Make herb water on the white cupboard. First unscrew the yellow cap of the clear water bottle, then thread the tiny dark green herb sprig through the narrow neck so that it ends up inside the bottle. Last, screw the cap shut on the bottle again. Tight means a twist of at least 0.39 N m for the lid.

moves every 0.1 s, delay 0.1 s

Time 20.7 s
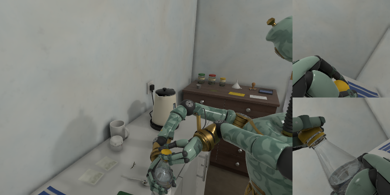C520 R514606351552513416415495447020t511522600i514557603m503553602e546581436 L509583356405530510511500599008t520478603i515455602m505460553e575565326

L503498500500481500500e503501539
L503499500500487499500t498466475i507531472m500502501
Rm500492496 L503499500501492500500t496488494i507527476
Lt496490496
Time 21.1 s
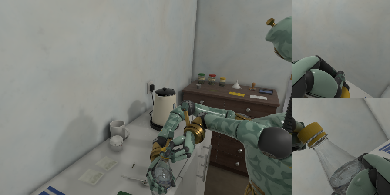C520 R514606351552512415415494447020t509523600i515557603m504553602e546582436 L509583355407530480480500598000t524443587i516465597m505461551e576564343

L502499501500500499500t496489493i507526476
L502499501t495488491i507526475
Li507527474
L503498499t494489491i507527473
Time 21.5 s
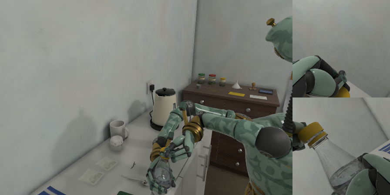C520 R514606351552512415415494447020t509523600i515557603m504553603e546582436 L509582355407530478477500597000t525443589i516465599m505462552e576565344

L504494496500500500500t495490492
Rt510536482i502477493 L504490496t494493495i506524479
L503488498t493506505i502509495m500499503
L502490498t490528514i497480507m500501507
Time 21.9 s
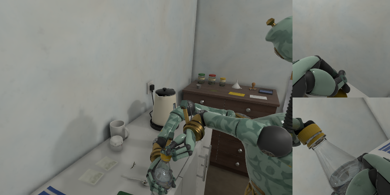C520 R514606351552512415415495447020t510522600i514557603m503553602e546582436 L510580354407530478477500597000t525443589i516467597m505462553e576563343

Rm500494497 L502495499t489542515i496468507m500501508
L502499498500507500500t490534512i497477505
L504500496500518500500t492531505i499479502m500501503
L506499494500527500500t496517501i500488500m500500502
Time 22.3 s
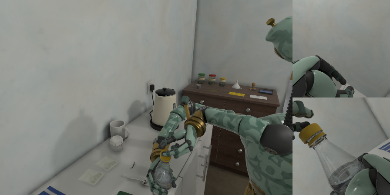C520 R514606351552513416415496447020t511522600i514557603m503552602e546582436 L510577354407530482481500598010t517475604i513441605m505463561e577561341

L506499494500532499500
L505500494500536499500
L504501495500539499500
L503501496500541499500
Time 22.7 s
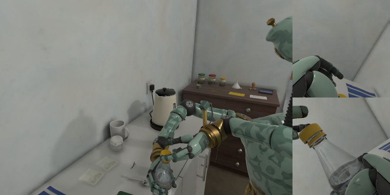C520 R515606350552513416416496447020t511523600i514557603m503552602e546582436 L512577353409531527528500596032t513491605i513430605m505463563e584557317

L501501497500543499500
L501500498500536500500
L501499498501525501500
L501499500501519500500
